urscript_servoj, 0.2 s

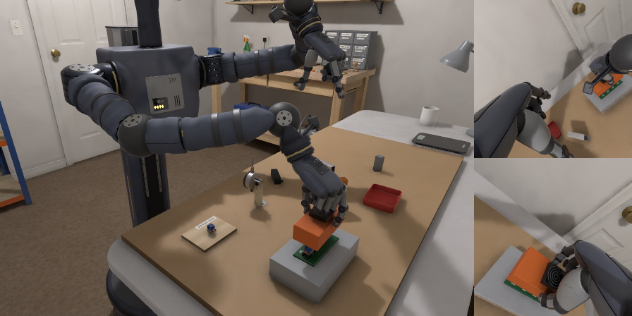R joints 78 2 -69 54 44 -72 43, 714 30 893, 0 0 -100, 99 13 0, 34, tips 15 14 124, 16 80 125, 6 45 62, -10 42 56, -22 41 51. L joints 102 42 -68 99 72 -97 52, 570 187 1118, 0 0 -100, -100 0 0, 72, tips 15 12 123, 16 -105 124, 6 -44 75, -10 -40 68, -22 -38 64. Torso joints 603. Base. Camera 1019 -478 1282, -69 60 -41, 65 76 1
servoj([1.3664, 0.0312, -1.1984, 0.9490, 0.7608, -1.2495, 0.7499]) # right
rq_move(165) # right
set_thumb([0.015, 0.014, 0.124]) # right
set_index([0.016, 0.080, 0.125]) # right
set_middle([0.006, 0.045, 0.062]) # right
set_ring([-0.010, 0.042, 0.056]) # right
set_little([-0.022, 0.041, 0.051]) # right
servoj([1.7788, 0.7340, -1.1861, 1.7213, 1.2635, -1.6951, 0.9058]) # left
rq_move(65) # left
set_thumb([0.015, 0.012, 0.123]) # left
set_index([0.016, -0.105, 0.124]) # left
set_middle([0.006, -0.044, 0.075]) # left
set_ring([-0.010, -0.040, 0.068]) # left
set_little([-0.022, -0.038, 0.064]) # left
set_torso([0.603])
set_base([0.000, 0.000, 0.0000])

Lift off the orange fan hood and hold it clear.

servoj([1.3670, 0.0429, -1.2032, 0.9603, 0.7711, -1.2456, 0.7431]) # right
rq_move(206) # right
set_thumb([0.018, 0.048, 0.115]) # right
set_index([0.019, 0.045, 0.115]) # right
set_ring([-0.011, 0.042, 0.057]) # right
set_little([-0.021, 0.041, 0.051]) # right
servoj([1.7759, 0.7323, -1.1878, 1.7218, 1.2608, -1.6923, 0.9078]) # left
rq_move(68) # left
set_thumb([0.015, 0.008, 0.124]) # left
set_index([0.016, -0.101, 0.124]) # left
set_middle([0.006, -0.043, 0.075]) # left
set_ring([-0.010, -0.041, 0.067]) # left
set_little([-0.021, -0.039, 0.061]) # left
